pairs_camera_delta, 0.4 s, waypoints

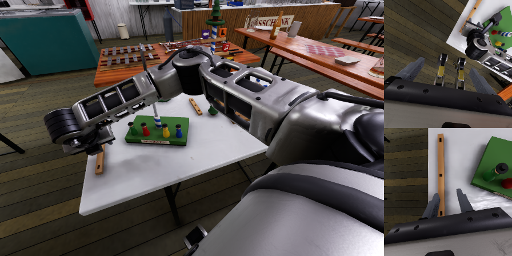R -308 56 485, -26 28 92, 86 -37 35, 42. L -306 -18 151, 0 71 71, 79 -43 43, 110. Base. Head -38 45. Camera 449, 0 -71 -71

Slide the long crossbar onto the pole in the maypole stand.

R: position x=-27 y=+11 z=+5 rotation rx=+0.4 ry=+6.1 rz=+7.3 | L: position x=+0 y=+0 z=+0 | base forward=+0 left=+0 turn_left=+0.0 | head pan=+0.1 tilt=-0.1
